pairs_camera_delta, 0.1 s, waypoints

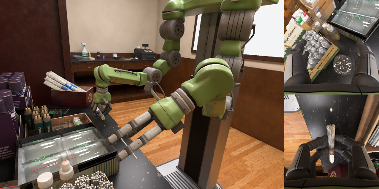R -237 112 937, -16 87 47, -87 10 -49, 14, tips 18 -15 145, 18 15 144, -18 14 145, -18 -15 145. L -35 117 395, -79 61 7, 21 15 97, 126, tips 18 74 147, 18 -74 147, -18 -74 147, -18 74 147. Camera 441, 5 -95 -31

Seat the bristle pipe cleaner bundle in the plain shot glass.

R: position x=+0 y=-43 z=-16 rotation rx=-13.5 ry=+5.8 rz=+1.7 grip=-14 thumb thumb_x=+0 thumb_y=+9 thumb_z=-4 index index_x=+0 index_y=-13 index_z=-5 middle middle_x=+0 middle_y=-13 middle_z=-6 ring ring_x=+0 ring_y=+14 ring_z=-6 | L: position x=+0 y=-1 z=+0
